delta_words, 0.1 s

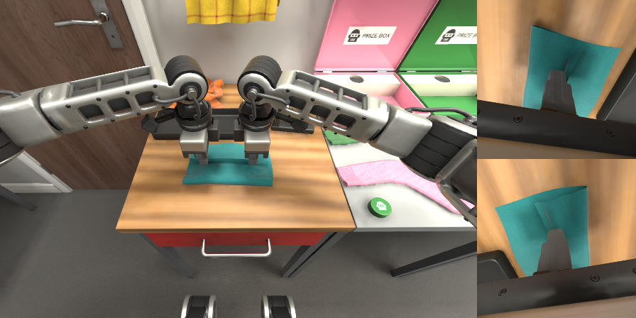R 35 401 315, 0 100 0, 0 0 -100, 0. L -85 401 314, 0 100 -1, 0 1 100, 0. Base. Head 0 52. Camera 1248, 0 79 62, 100 0 0

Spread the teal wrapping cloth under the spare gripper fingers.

R away 11 open 25 L away 11 tipaway 0 open 25
